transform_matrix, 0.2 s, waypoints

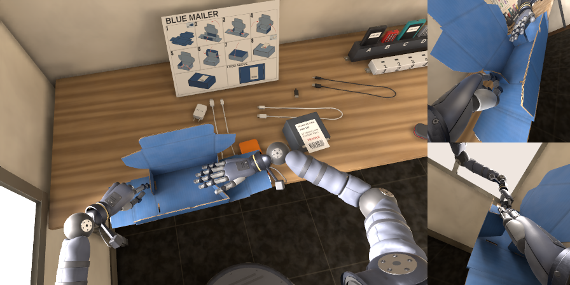R 472 -45 808, -7 50 -86, 21 85 48, 30, tips 56 103 75, 27 143 97, 4 154 102, -17 145 98, -40 123 85. L 540 237 820, 16 -22 -96, -54 80 -27, 0, tips 33 -78 94, 26 -107 123, 5 -40 64, -10 -38 59, -22 -37 55. Base. Camera 189 92 1777, 42 -16 -89, -37 -93 -1
right matrix: -0.976 0.208 -0.070 0.472 0.146 0.854 0.499 -0.045 0.164 0.477 -0.864 0.808; gripper: 0.030; thumb: 0.056 0.103 0.075; index: 0.027 0.143 0.097; middle: 0.004 0.154 0.102; ring: -0.017 0.145 0.098; little: -0.040 0.123 0.085
left matrix: -0.828 -0.538 0.158 0.540 -0.561 0.798 -0.222 0.237 -0.006 -0.272 -0.962 0.820; gripper: 0.000; thumb: 0.033 -0.078 0.094; index: 0.026 -0.107 0.123; middle: 0.005 -0.040 0.064; ring: -0.010 -0.038 0.059; little: -0.022 -0.037 0.055
base: 0.000 0.000 0.000

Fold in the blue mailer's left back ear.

right matrix: -0.967 0.231 -0.109 0.469 0.149 0.856 0.494 -0.048 0.208 0.462 -0.862 0.794; gripper: 0.032; thumb: 0.057 0.102 0.076; middle: 0.004 0.153 0.103; ring: -0.018 0.145 0.098; little: -0.041 0.120 0.088
left matrix: -0.654 -0.740 0.159 0.532 -0.757 0.639 -0.136 0.180 -0.001 -0.209 -0.978 0.822; gripper: 0.001; index: 0.032 -0.118 0.115; middle: 0.005 -0.039 0.064; ring: -0.010 -0.038 0.058
base: 0.000 0.000 0.001
